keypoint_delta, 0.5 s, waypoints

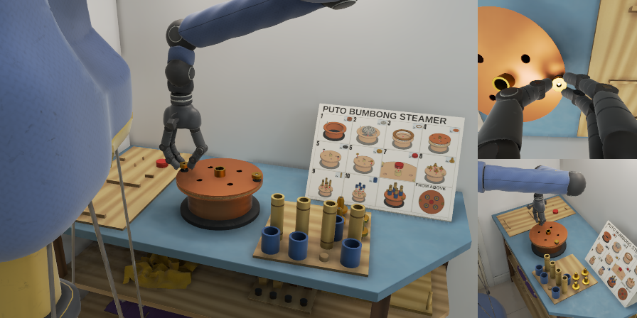R -156 555 1244, 0 100 0, -94 0 34, 16, tips 0 -20 176, 15 20 177, -15 18 178. Base. Camera 696, 0 40 92, 100 0 0

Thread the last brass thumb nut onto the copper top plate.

R499501496471501491527501508t500512496i500490497m500489496 B500500500
